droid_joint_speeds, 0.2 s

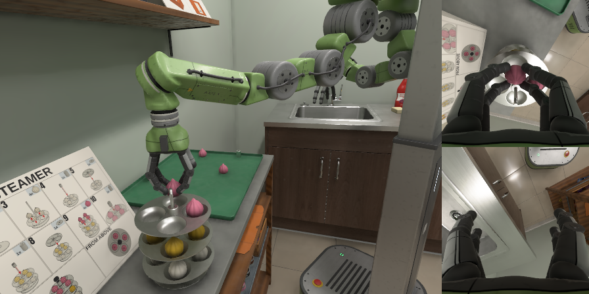R joints 24 -33 92 58 107 163 -7, 410 -342 212, 0 0 -100, 0 100 0, 126, tips 18 -74 147, 18 74 147, -18 74 147, -18 -74 147. L joints 77 46 26 32 133 131 103, 211 781 198, 0 0 -100, -67 -75 0, 17, tips 18 17 145, 18 -16 146, -18 -16 146, -18 16 146. Torso joints 762. Base. Camera -290 1076 490, 70 -63 -33, -68 -73 -5

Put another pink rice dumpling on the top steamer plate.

[0.00, 0.00, 0.00, 0.00, 0.00, 0.00, 0.00, 0.00, 0.000, 0.000, 0.000, 0.000, 0.000, 0.000, 0.000, 0.000, 0.000, 0.000, 0.000, 0.000, 0.00, 0.03, -0.23, 0.05, 0.16, -0.25, 0.16, 0.88, 0.000, 0.000, 0.000, -0.005, -0.007, 0.004, -0.005, -0.007, 0.000, -0.005, 0.009, 0.008, 0.000, 0.000, 0.000, 0.00]
